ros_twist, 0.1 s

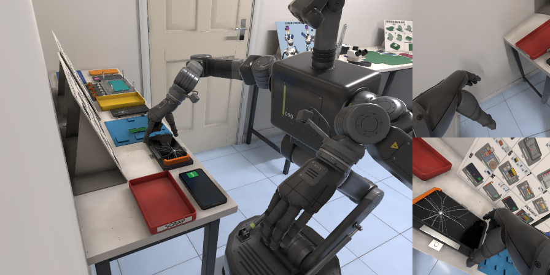R 462 -293 826, 0 0 -100, 100 -5 0, 72, tips 15 -12 123, 15 106 124, 6 43 75, -10 40 66, -22 39 60. L 453 301 939, 0 0 -100, -100 0 0, 96, tips 15 12 123, 21 -106 124, 4 -106 125, -13 -107 122, -28 -104 102. Base. Camera 815 553 1341, -47 -73 -49, -85 52 6

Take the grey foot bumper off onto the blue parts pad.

right_twist: {linear: {x: 0.000, y: 0.000, z: 0.000}, angular: {x: 0.00, y: 0.00, z: 0.00}}
right_gripper: {position: 0.071}
right_thumb: {thumb_x: 0.001, thumb_y: 0.014, thumb_z: 0.005}
right_index: {index_x: -0.001, index_y: -0.010, index_z: 0.003}
right_middle: {middle_x: 0.000, middle_y: 0.000, middle_z: 0.000}
right_ring: {ring_x: 0.000, ring_y: 0.000, ring_z: 0.000}
right_little: {little_x: 0.000, little_y: 0.000, little_z: 0.000}
left_twist: {linear: {x: 0.000, y: 0.000, z: 0.000}, angular: {x: 0.00, y: 0.00, z: 0.00}}
left_gripper: {position: 0.096}
left_thumb: {thumb_x: 0.000, thumb_y: 0.000, thumb_z: 0.000}
left_index: {index_x: 0.000, index_y: 0.000, index_z: 0.000}
left_middle: {middle_x: 0.000, middle_y: 0.000, middle_z: 0.000}
left_ring: {ring_x: 0.000, ring_y: 0.000, ring_z: 0.000}
left_little: {little_x: 0.000, little_y: 0.000, little_z: 0.000}
cmd_vel: {linear: {x: 0.000, y: 0.000}, angular: {z: 0.00}}
